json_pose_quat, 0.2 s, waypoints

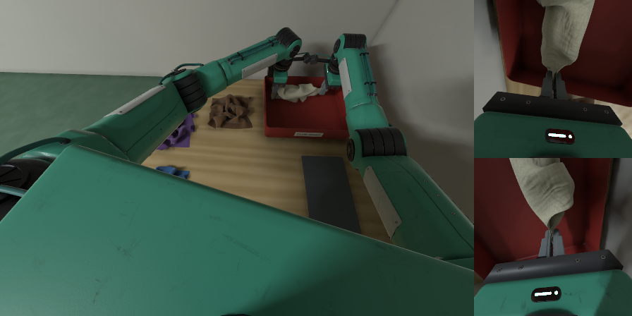R 824 -133 84, 13 3 -99, 96 25 13, 3. L 771 62 86, 12 4 -99, -96 -26 -13, 4. Base. Head 18 62. Camera 119 20 655, 44 15 -89, 31 -95 0
{"right": {"position": [0.824, -0.133, 0.084], "rotation": [0.042, 0.609, 0.791, 0.052], "gripper": 0.003}, "left": {"position": [0.771, 0.062, 0.086], "rotation": [0.052, -0.793, 0.606, -0.038], "gripper": 0.004}, "base": [0.000, 0.000, 0.000], "head": [0.315, 1.082]}

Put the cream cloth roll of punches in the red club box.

{"right": {"position": [0.834, -0.131, 0.078], "rotation": [0.059, 0.607, 0.789, 0.077], "gripper": 0.000}, "left": {"position": [0.780, 0.065, 0.080], "rotation": [0.075, -0.791, 0.604, -0.056], "gripper": 0.003}, "head": [0.313, 1.083]}
